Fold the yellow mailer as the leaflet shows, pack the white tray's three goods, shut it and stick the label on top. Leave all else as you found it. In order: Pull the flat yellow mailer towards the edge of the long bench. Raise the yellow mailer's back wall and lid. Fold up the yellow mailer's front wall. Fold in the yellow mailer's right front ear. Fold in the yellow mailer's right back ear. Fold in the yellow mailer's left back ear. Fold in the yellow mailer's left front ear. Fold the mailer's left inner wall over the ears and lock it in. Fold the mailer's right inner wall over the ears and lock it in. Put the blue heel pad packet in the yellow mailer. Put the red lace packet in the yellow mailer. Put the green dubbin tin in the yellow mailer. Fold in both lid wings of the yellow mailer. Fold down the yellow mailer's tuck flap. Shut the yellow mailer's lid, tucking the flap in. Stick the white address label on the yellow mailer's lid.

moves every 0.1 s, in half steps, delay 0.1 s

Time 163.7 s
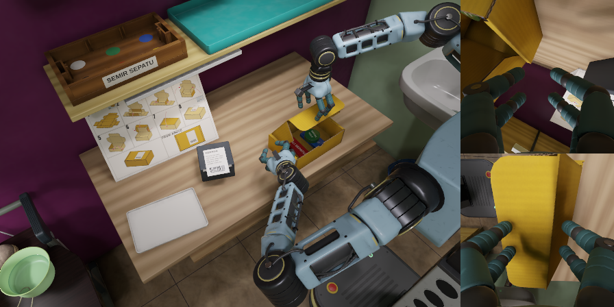C551 R559703453500600500441500581059t519462631i519538631m481538631r481463631e634633453 L524727430493552585416543467030t519523631i519477631m481477631r481523631e515682311

Rr500499500 L446502583468530451500
L449504593467532445500e484518641
Rt500499500 L461512606466532450500e500530671
L475520612469528459500e517526687
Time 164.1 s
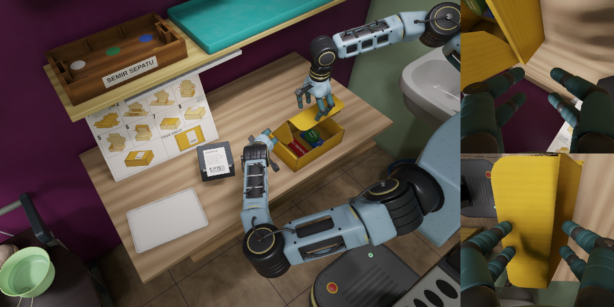C551 R559703452500600500441500581059t519462631i519538631m481538631r481462631e634633453 L515729442517564575424557469030t519523631i519477631m481477631r481523631e512682325

L489526602471520473500
L499526580476512482500
L504518547483506493500
L504510522
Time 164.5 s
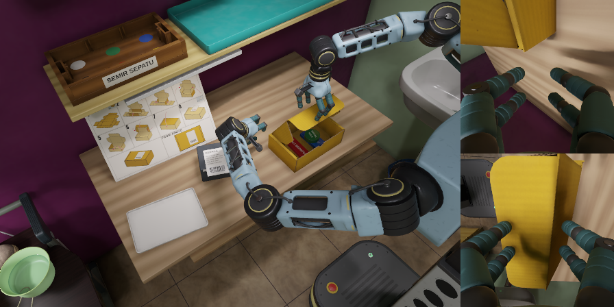C551 R559703453500600500441500581060t519462631i519538631m481538631r481462631e635633453 L512732458540569560432566469030t519523631i519477631m481477631r481523631e515685353

hold
hold
hold
Rt500500501
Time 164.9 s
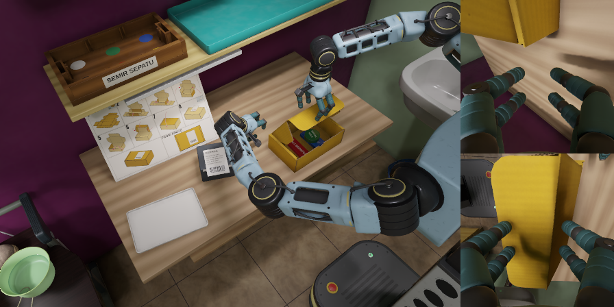C551 R559703452500600500441500581060t519462631i519538631m481538631r481462631e635633453 L512734461541571557432566468030t519523631i519477631m481477631r481523631e517685358

hold
hold
R504500501t500501500
hold
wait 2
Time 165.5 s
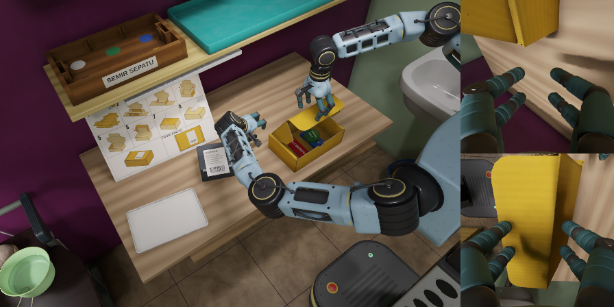C551 R559703453500600500441500581059t519462632i519538631m481538631r481462631e635633453 L512734461541571557432566467030t519523631i519477631m481477631r481523631e517685358

L528512517500504500500
R504502499 L552526534500506500500
R508512491500502500500t499501499 L575538548500506500500
R510524484 L582540548500504500500
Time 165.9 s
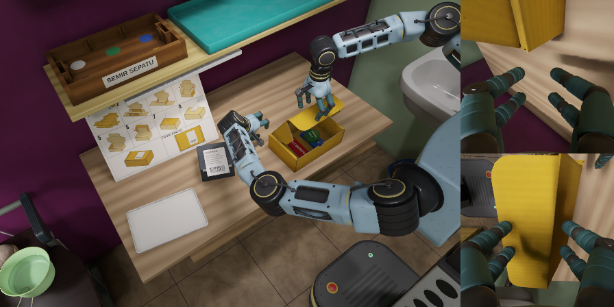C551 R559703453500600500441500581059t519462631i519538631m481538631r481462631e635633453 L516736464543571556432566469030t519523631i519477631m481477631r481523631e518686361

R514534477500504500500 L574534532
R515540473502504501500t500499500 L561526515
R515542473508504506500 L539514503
R513542475516504512500t501499500
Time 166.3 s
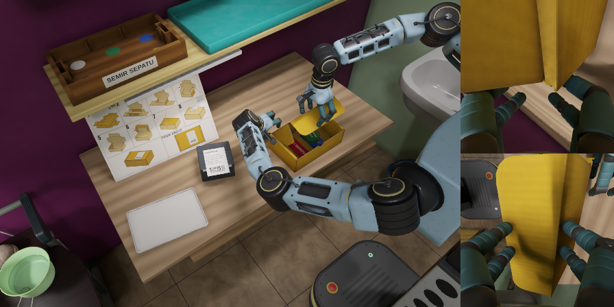C551 R561709449500600500443499582059t518462631i519538631m481538631r481462631e635634454 L528742470543571556431566470030t519523631i519477631m481477631r481523631e522689366

R509542483526502517500e505474488
R507540488534502523500
R504544493537500524500t500501501r500501501
R499548498535500525500r500502501
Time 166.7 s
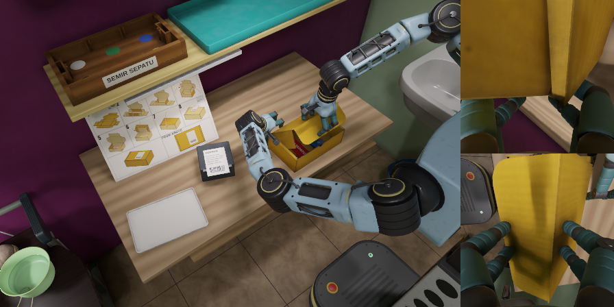C551 R562715447490598515445482581061t519461631i519538631m481538631r481461631e636630452 L529743470543571556431566470030t519523631i519477631m481477631r481523631e523690365

R495550506527498519500
R491550513519500515500
R495550512518500511500r500502500
R500550506516500512500t501498500i500502500m500502500r500499500e475522495
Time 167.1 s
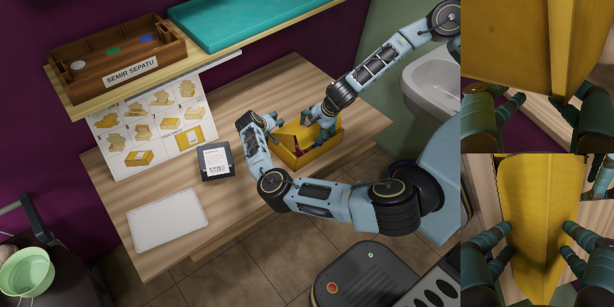C551 R561723448480593530448464577060t518461631i519538631m481538631r481461631e633627448 L529743470543571556431566470030t519523631i519477631m481477631r481523631e523690365

R504540499503500503500e488530510
R505528494485500492500e499540525
R505520494471500480500t500499500r500499500
R506516494463500476500i500501500m500501500
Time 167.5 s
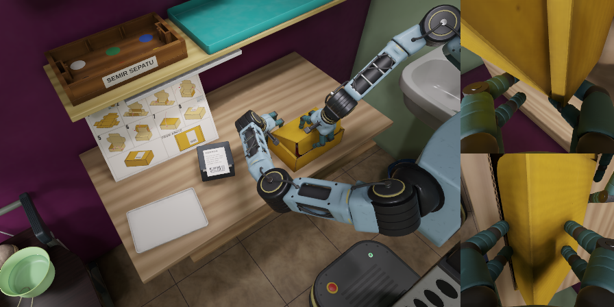C551 R561729448481594528447466578066t519458631i519540631m481541631r481459631e631633450 L529742470543571556431566470030t519523631i519477631m481477631r481523631e523690365

R505514494471500480500i500498500m500498500 Li500499500e507510502
Ri500500501m500500501 Le513522502
L504498499e522534504
Ri500502501 Le528538504
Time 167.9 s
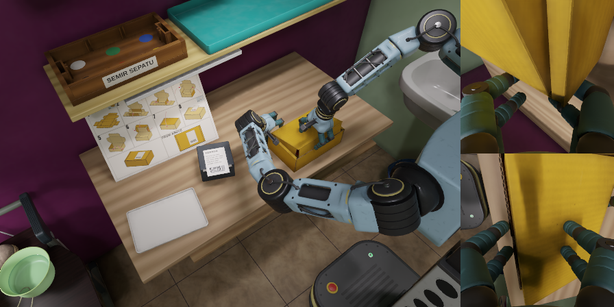C551 R562731447489598517445480581064t519459631i519539631m481540631r481459631e632638453 L529743470544571556431566470030t519523631i519477631m481477631r481523631e524693365

R504502499495500497500i500502500m500501500 L496494495e526534505
R503506497482500489500 L478484488e512518498
R505512496471500482500 L455470476
R503518497461500474500m500501500 L435456465
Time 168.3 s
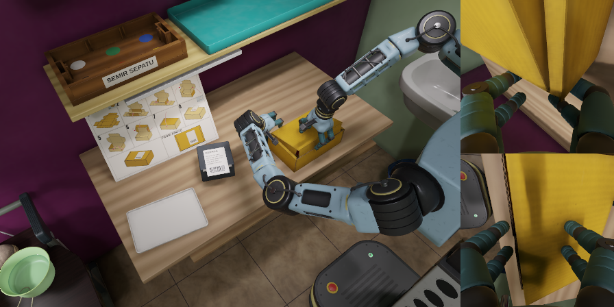C551 R562731447492599513445485582065t519459631i519541631m481541631r481459631e632638454 L527741469543571556431566470030t519523631i519477631m481477631r481523631e527697365

R503520497461500476500 L423446454501498502500
R503516497471500482500 L425444437506490505500
Rm500499500 L433446418511478507500
L449454388519462513500
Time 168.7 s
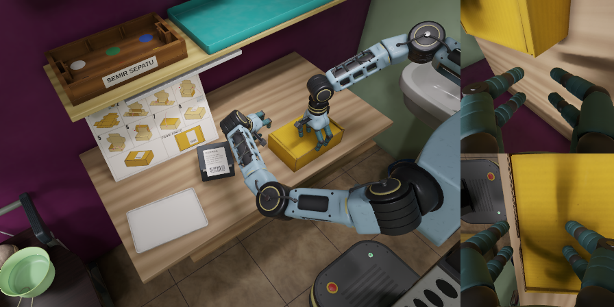C551 R562734446504600494444507583067t519459631i519542631m481542631r481459631e630648456 L514732459539570560432565468030t519523631i519477631m481477631r481523631e521695355

Ri500499500 L463458365527450515500
Rm500497500 L473462349536444516500
Ri500498501 L482464353540446513500e495428278
Ri500497501m500496500 L487470374538454509500e502402320
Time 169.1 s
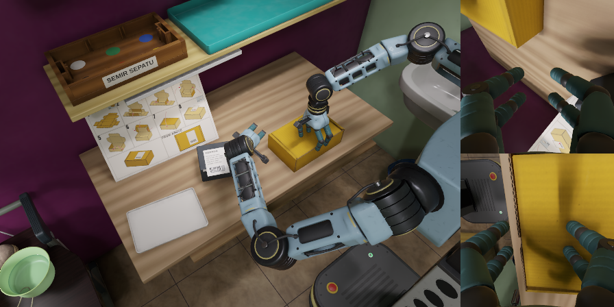C551 R562734446504600494445507583068t519459631i519543631m481543631r481459631e630649456 L506726437512561579437566459030t519523631i519477631m481477631r481523631e517693319

L488478397535462506500e504392369
Ri500495501 L484486413533468505500
Rm500500501 L479494423534472494500
Ri500495501 L477500430538474480500
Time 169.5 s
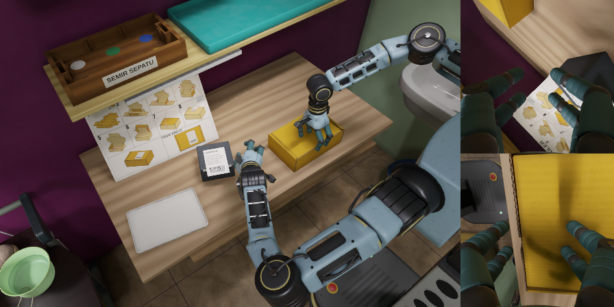C551 R562734446504600494445507583068t519459631i519543631m481540631r481459631e630649456 L502723421492545589444571459030t519523631i519476631m481477631r481523631e518676300

Ri500495501m500501500 L465510433541476464500
Ri500494501 L444522433542474454500e517490472
Ri500494500 L428530434546474446500
Ri500493500 L420536436548476444500
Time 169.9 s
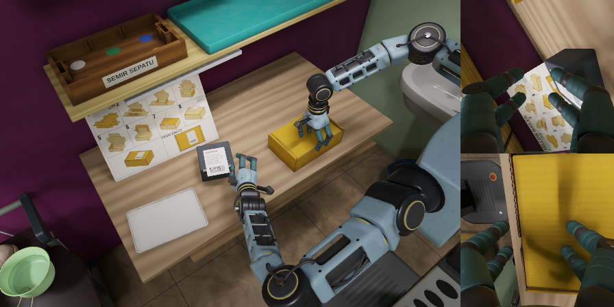C551 R562734446504600494445507583067t519459631i519543631m481540631r481459631e630649456 L496724413488528595463588469030t519523631i519476631m481477631r481523631e521674295

L419540441546480446500
L430546454542486454500
R505504496i500493500 L449552476535492464500
L471556500525496478500
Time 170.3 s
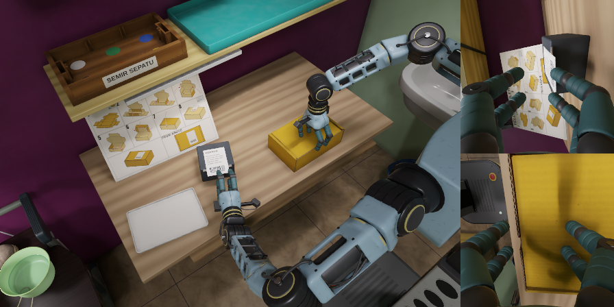C551 R562734446504600494445507583067t519459631i519542631m481540631r481459631e630649456 L483730403483508598493599491030t519523631i519476631m481477631r481523631e522678296

L488552516515500489500
L499536517
L501518510502500499500
L503504503
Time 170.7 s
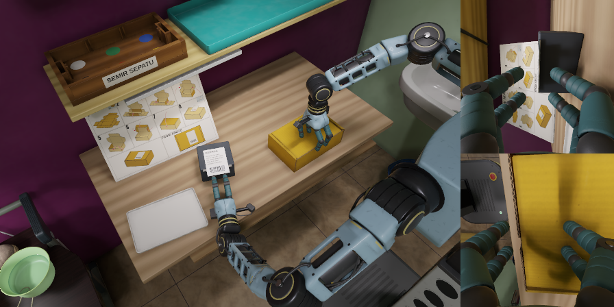C551 R562734446504600494444507583064t519459631i519539631m481540631r481459631e630649456 L480738405483500599500600501030t519523631i519476631m481477631r481523631e525692301

Ri500496501m500501501
hold
R505502496 Lt500497500i500503500m500503500r500497500
R506484494499518498500i500497501 L499498511t500495500i500505500m500504500r500495500
R508460491501542498500t500503500i500494500m500497500r500503500e505466494 L497498524m500504500
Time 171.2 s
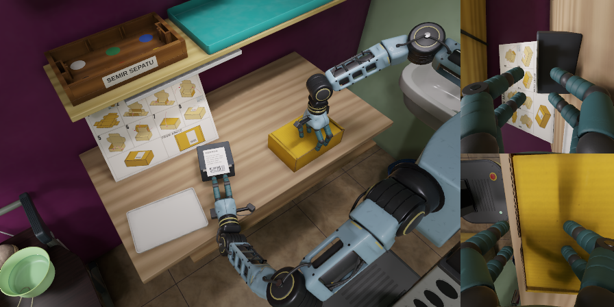C551 R562734446504600494445507583064t519459631i519539631m481541631r481459631e630648456 L480739405483500598500600500028t519522631i519478631m481478631r481522631e525692301

R511440497503564497500t500512500i500488500m500489500r500512500e513452496 L496496537t500495500i500505500m500504500r500495500
R516432506503576497500i500488500e518446497 L498496540t500499500i500502500m500501500r500498500
R522446525504580499500t500512500i500487500m500488500r500512500e523454501 L497496539t500495499i500507498m500508498r500492498
R526466544506582498500t500513500i500494500m500488500r500512500 L496498537t500499500i500501500m500501500r500499500
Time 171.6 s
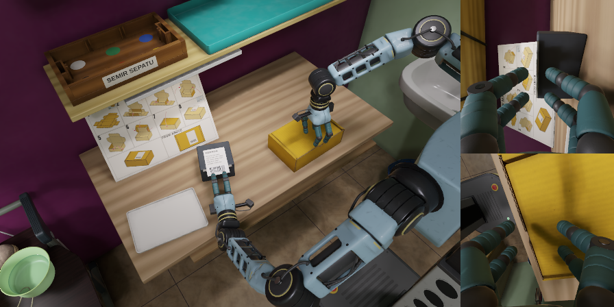C551 R563727446504600495470506595046t519468631i519530632m481534632r481467631e632642455 L479738410483500598500600500019t519517631i519482631m481482631r481517631e524694304

R531484562506582498500t500508500i500493500m500488500r500511500 L497498526t500496499i500506498m500506498r500494498
R533494574506582498500t500506499i500496499m500494499r500506499 L500498515t500497501i500503501m500502501r500497501
R535498579506582500500m500497499e537504524 Lt500496501
R535498579506580500500t500506499i500492498m500493498r500507498e533512526 Li500502501m500502501r500498501
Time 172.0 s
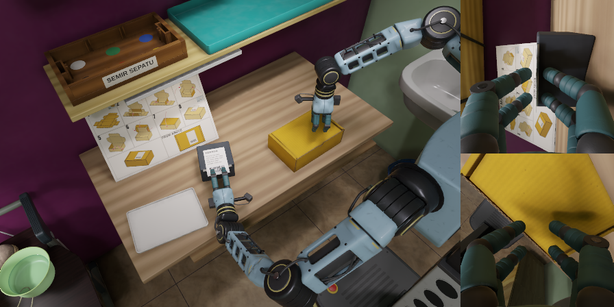C551 R568722456502600496522503598025t519479631i519521631m481522631r481479631e639637458 L478738415483500598500600500010t519513631i519487630m481487630r481512630e524697307

R529500560504562501500t500501500i500497500m500497500r500502500e528514523 Lt500495500i500504501m500503501r500496501e513516500
Rt500505499i500491498m500491498r500509498 Lt500494499i500504500m500504500r500496500e524530497
R510500512t500499501i500503501m500501501r500499501 Lt500494500i500505500m500504500r500495500e535542498
Lt500495500i500505500m500505500r500495500e540546500
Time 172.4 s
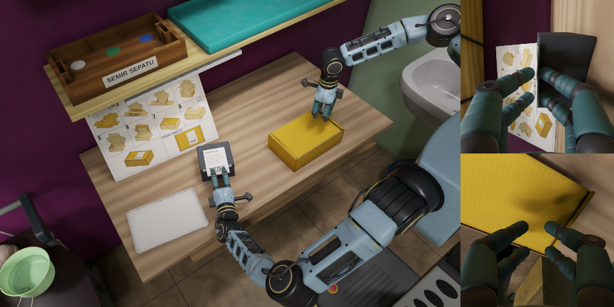C551 R572722465501600498552501585015t519483630i519514630m481516630r481484630e643639461 L479738415483500599500600500001t519508631i519491631m481490631r481508631e527700307

Ri500505501 Li500505500m500505500e541546504
R502500501500502500500 L501498498t500499500i500500499m500502500e542546506
R511500522500522500500 L502490493500498500500t500495497i500508496m500507496r500493496e530530497
R520500546502546501500e516510512 L502478487498498501500t500490495i500515492m500514493r500485492e518508484
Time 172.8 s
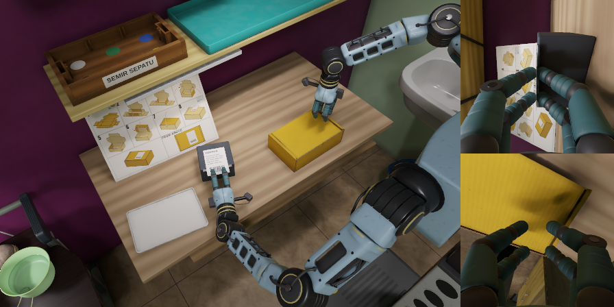C551 R572722465501600498552501585021t519482631i519519631m481518631r481481631e643639461 L479738415483500599500600500000t519506632i519492632m481492632r481506632e532706307

R529500562504562501500e527518519 L504454480496494499500t500487493i500521489m500519489r500480488
R532500563504566501500e529522520 L507428475496492499500m500518490
R525500547502550501500 L518408484493490498500i500519490r500482490
R515500529502530501500 L530402495493490496500
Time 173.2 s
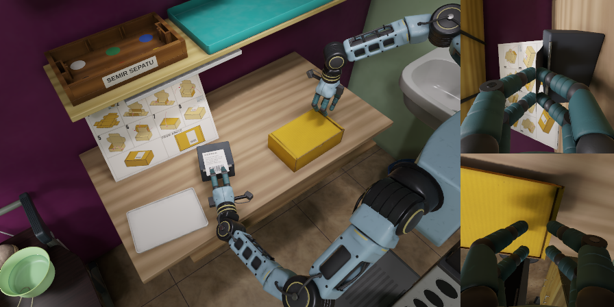C551 R575723474501600499574500567021t519482631i519519631m481519631r481481631e646641463 L479733413480502598501600498000t519504631i519493631m481493630r481505631e534705302

L556420512493490496500m500517491
R503500503 L585448531493488496500
L608472545493488498500
L621488555493486498500
